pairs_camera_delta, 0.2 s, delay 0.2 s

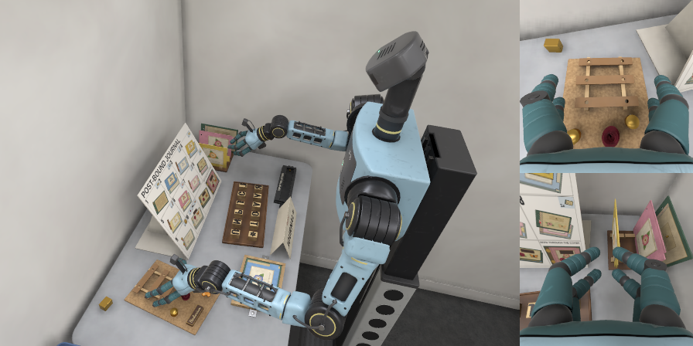R -103 -105 1551, -80 32 51, 20 -66 72, 16, tips 19 -16 131, 19 16 131, -19 16 131, -19 -16 131. L -283 330 1163, -74 23 63, 43 -55 71, 112, tips 19 71 128, 19 -72 128, -19 -71 128, -19 72 128. Base. Camera 1083, 9 -76 -64

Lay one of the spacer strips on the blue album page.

R: position x=+0 y=+0 z=+0 index index_x=+0 index_y=+0 index_z=+0 middle middle_x=+0 middle_y=+0 middle_z=+0 ring ring_x=+0 ring_y=+0 ring_z=+0 | L: position x=-6 y=+14 z=+16 rotation rx=+0.1 ry=-1.1 rz=-1.0 middle middle_x=+0 middle_y=+0 middle_z=+0 ring ring_x=+0 ring_y=+0 ring_z=+0 | base forward=+0 left=+0 turn_left=+0.0
